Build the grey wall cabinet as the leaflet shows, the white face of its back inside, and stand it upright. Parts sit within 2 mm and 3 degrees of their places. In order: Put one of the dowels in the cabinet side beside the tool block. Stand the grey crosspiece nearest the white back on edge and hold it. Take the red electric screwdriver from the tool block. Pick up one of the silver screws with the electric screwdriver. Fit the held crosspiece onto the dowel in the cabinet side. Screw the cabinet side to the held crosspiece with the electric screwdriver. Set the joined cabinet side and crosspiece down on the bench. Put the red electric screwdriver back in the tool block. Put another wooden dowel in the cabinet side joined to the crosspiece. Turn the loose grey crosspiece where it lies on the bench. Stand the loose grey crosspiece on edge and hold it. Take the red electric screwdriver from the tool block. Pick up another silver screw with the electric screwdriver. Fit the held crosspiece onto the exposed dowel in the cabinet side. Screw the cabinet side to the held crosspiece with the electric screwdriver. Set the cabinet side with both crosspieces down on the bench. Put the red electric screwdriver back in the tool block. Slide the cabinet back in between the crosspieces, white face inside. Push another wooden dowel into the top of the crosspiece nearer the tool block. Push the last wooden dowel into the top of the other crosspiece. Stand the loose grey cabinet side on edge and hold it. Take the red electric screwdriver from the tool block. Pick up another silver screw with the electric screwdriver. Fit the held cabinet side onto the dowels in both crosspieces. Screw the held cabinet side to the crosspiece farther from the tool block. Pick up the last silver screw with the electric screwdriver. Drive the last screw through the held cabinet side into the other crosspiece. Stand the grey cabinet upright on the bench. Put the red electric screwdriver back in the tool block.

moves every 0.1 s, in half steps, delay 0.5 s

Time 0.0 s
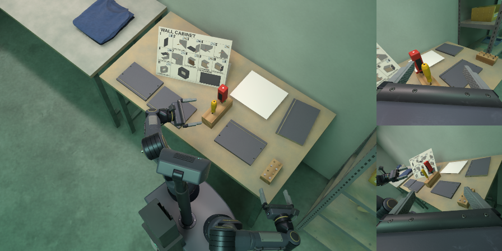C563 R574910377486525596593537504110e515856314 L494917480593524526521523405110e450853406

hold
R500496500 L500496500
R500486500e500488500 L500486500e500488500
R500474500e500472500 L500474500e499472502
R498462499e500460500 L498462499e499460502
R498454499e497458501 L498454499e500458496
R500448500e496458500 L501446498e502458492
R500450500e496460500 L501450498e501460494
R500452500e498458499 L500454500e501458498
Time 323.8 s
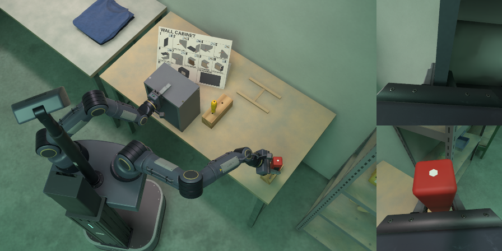C563 R588935411578562497496500400042e485866370 L457914516564500577500600500016e385847452

R497510498
R496510500
R497518498
R497526498
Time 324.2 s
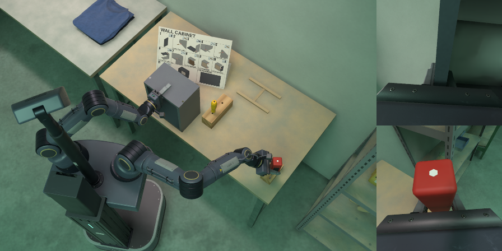C563 R588937411579562496496500400042e486867369 L458914516564500577500600500016e385847452

R498532496
R498534496
R499532495
R499522495
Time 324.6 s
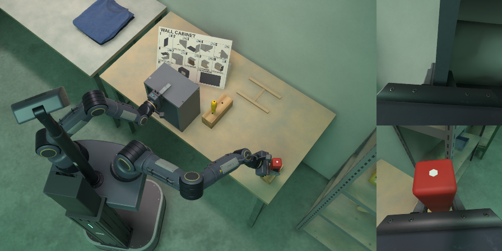C563 R588938411579561496496500400042e486868369 L457914516564500577500600500016e385847452

R499510495
R499498497
R499486497
R497472498
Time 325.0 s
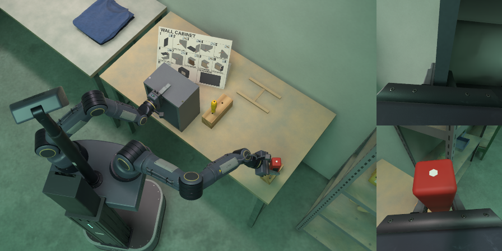C563 R588938411580560497497499400042e486869369 L457914516564500577500600500016e385847452

R496460500
R496454500
R497452498
R497450498
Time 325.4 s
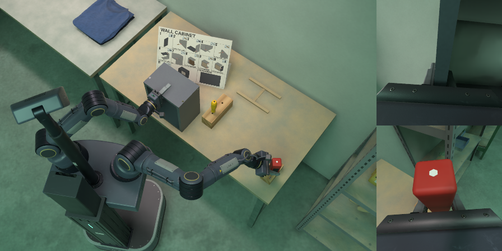C563 R588938411579561497496500400042e486868369 L457914516564500577500600500016e385847452

R497452498
R498464499
R498476499
R497488498
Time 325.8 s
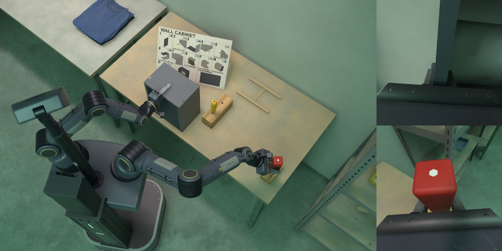C563 R588932411579562496496500400042e484863370 L457914516564500577500600500016e385847452

hold
hold
hold
hold
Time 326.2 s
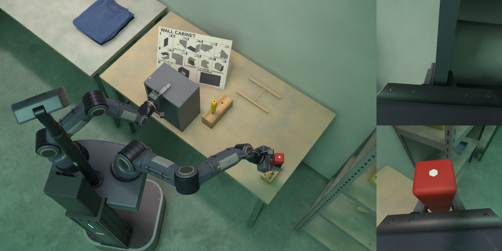C563 R588923411579562496496500400042e482857371 L457914516564500577500600500016e385847452

hold
R496496500
hold
R496496500
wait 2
R487490506
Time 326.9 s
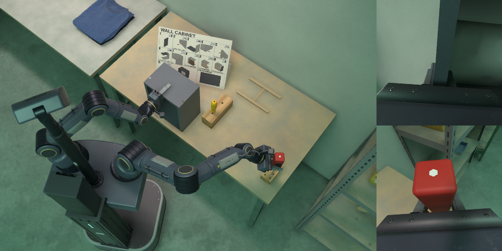C563 R588922411579562496496500400042e481857371 L457914516564500577500600500016e385847452

R474482517500498500500e492490498
R450468534500494500500
R431460548500490500500
R417450560500488500500
R411446566500488500500
